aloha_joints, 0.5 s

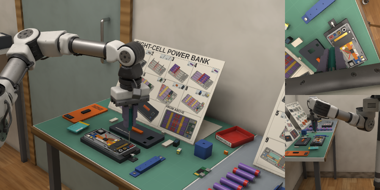R joints -57 111 79 115 67 91 -145, 659 -35 951, 0 0 -100, -100 9 0, 14. Torso joints 538. Base. Camera 132 -912 1466, 51 77 -38, 84 -53 3
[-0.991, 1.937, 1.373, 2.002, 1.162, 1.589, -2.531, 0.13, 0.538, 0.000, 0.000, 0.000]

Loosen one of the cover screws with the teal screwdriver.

[-0.975, 1.865, 1.316, 1.990, 1.194, 1.671, -1.975, 0.00, 0.538, 0.000, 0.000, 0.000]
